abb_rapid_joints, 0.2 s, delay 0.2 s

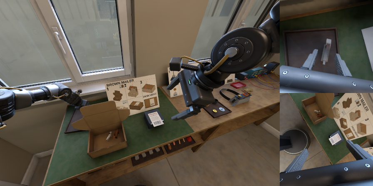R joints 143 36 -98 141 -57 20 -64, 377 -125 440, 30 32 -90, 95 -4 30, 110. L joints 88 42 -118 69 -42 1 -68, 677 412 75, 36 -6 -93, -17 -99 0, 49. Torso joints 782. Base. Camera 135 -2 686, 76 -2 -65, -2 -100 0
T_ROB_R: MoveAbsJ [142.6,35.6,-98.0,140.8,-56.7,20.2,-63.6], vmax, fine, tool0;
T_ROB_R: g_MoveTo 110.0;
T_ROB_L: MoveAbsJ [88.3,41.7,-117.7,69.3,-41.9,0.8,-68.0], vmax, fine, tool0;
T_ROB_L: g_MoveTo 49.4;
Set_torso [782.4];
Set_base [0.0,0.0,0.0];

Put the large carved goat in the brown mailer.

T_ROB_L: MoveAbsJ [84.2,39.3,-117.8,63.9,-38.8,1.8,-69.4], vmax, fine, tool0;
